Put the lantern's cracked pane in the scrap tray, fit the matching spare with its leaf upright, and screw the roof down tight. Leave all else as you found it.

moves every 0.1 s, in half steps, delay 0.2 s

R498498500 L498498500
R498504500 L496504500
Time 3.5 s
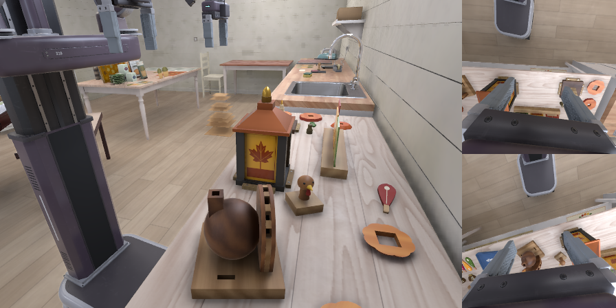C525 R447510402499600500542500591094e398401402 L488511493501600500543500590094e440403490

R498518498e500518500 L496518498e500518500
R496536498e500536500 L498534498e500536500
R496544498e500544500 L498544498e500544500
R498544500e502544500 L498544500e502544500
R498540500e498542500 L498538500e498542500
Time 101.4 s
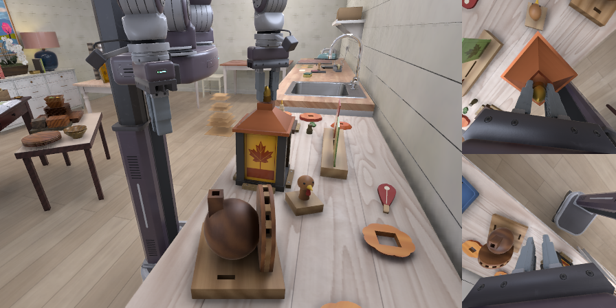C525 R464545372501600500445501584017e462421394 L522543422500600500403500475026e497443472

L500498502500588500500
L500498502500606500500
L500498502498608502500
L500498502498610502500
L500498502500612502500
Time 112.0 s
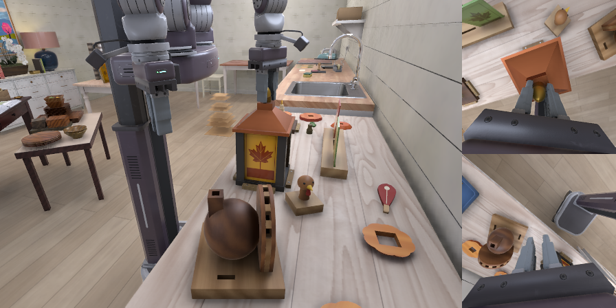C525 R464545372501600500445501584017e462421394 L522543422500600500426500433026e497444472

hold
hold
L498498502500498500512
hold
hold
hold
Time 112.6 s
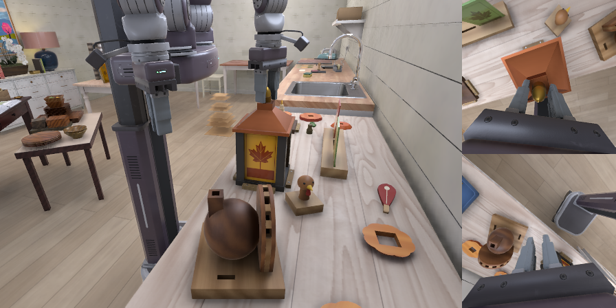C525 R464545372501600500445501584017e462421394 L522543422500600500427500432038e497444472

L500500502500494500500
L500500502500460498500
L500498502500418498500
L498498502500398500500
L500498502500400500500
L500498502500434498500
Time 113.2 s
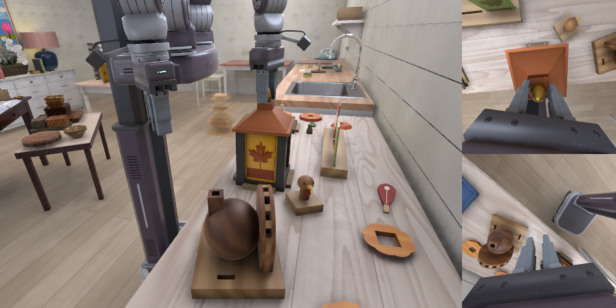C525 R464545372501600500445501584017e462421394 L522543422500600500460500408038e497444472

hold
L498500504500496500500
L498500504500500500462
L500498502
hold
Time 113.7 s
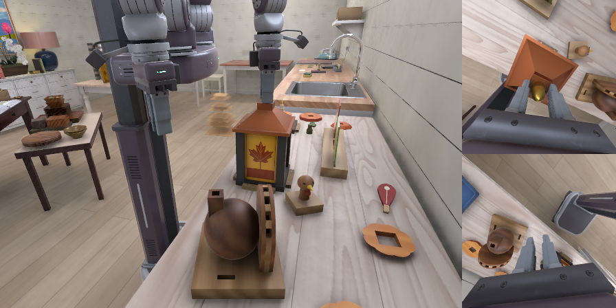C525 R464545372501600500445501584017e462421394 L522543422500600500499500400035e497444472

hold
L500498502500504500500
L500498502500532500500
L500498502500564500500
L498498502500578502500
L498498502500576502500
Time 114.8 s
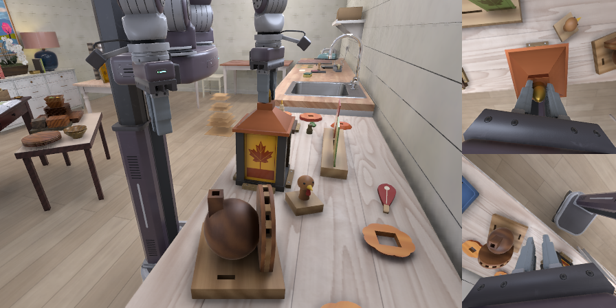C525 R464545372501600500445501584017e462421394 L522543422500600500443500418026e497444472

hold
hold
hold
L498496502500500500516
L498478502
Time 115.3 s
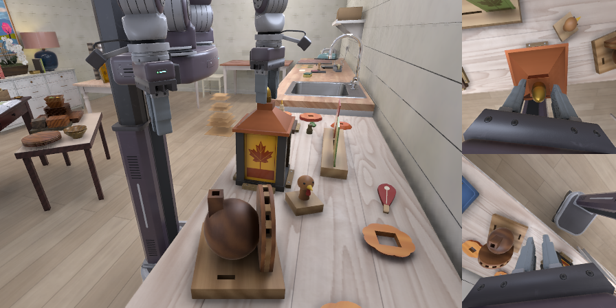C525 R464545372501600500445501584017e462421394 L522543422500600500442500418050e497444472

L496456504500500500518
L488440525
L478436548
L466452569
L459474582500500500500
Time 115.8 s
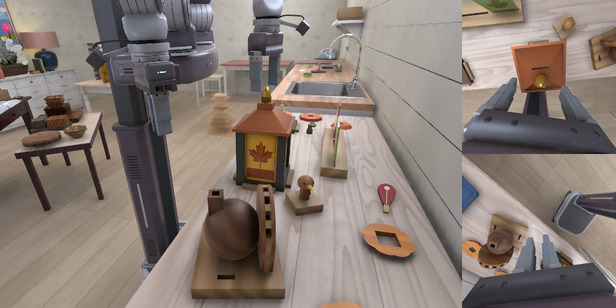C525 R464546372501600500445500584017e462421394 L521533425500600500442500418084e495438475

L464488573
L474492552
L486496529
hold
hold
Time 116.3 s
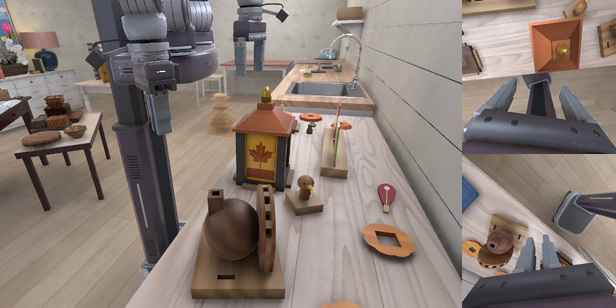C525 R464545372501600500445501584017e462421394 L512527442500600499442500418084e488425489

hold
hold
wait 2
L498500504
hold
hold
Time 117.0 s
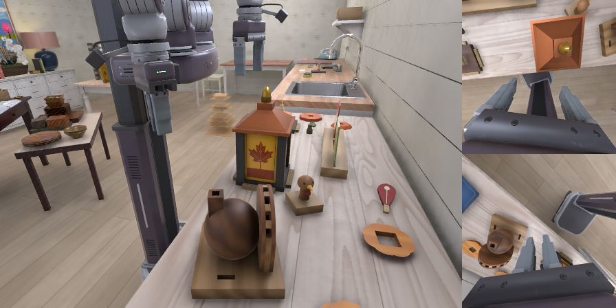C525 R464545372501600500445501584017e462421394 L512527442500600500442500418084e488425489

L500498502
hold
hold
hold
hold
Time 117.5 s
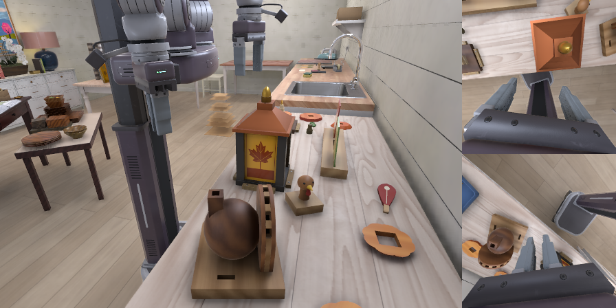C525 R464545372501600500445501584017e462421394 L512527443500600500442500418084e488425489

hold
hold
hold
hold
hold
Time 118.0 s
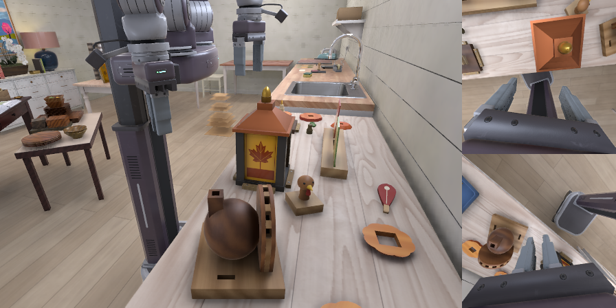C525 R464545372501600500445501584017e462421394 L512528443500600500442500418084e488425489

done
